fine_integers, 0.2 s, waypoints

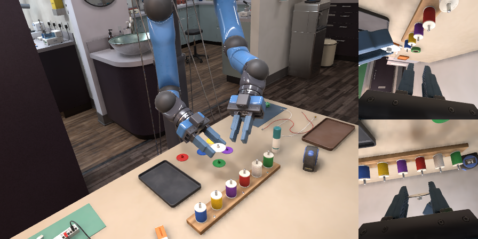R 486 -437 118, 88 -2 -47, 2 100 0, 44. L 554 -421 172, 21 -79 -58, 98 19 10, 21. Camera 880 -962 582, -63 62 -48, 74 67 -11
48587,-43712,11832,204,20603,-99,4371,55419,-42073,17200,14846,17159,-6575,2083

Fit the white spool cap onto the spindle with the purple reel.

50945,-45146,11096,385,20603,-206,3000,57371,-41012,16612,14339,16814,-6462,2083
